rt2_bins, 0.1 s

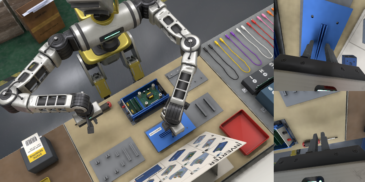R 368 -250 120, 0 0 -100, 5 -100 0, 11. L 544 46 35, 0 0 -100, 100 4 0, 36. Base. Camera 835 -209 1155, -43 17 -89, 48 87 -7

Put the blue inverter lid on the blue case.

0 128 128 128 128 128 128 230 128 128 128 128 128 128 255 128 128 128
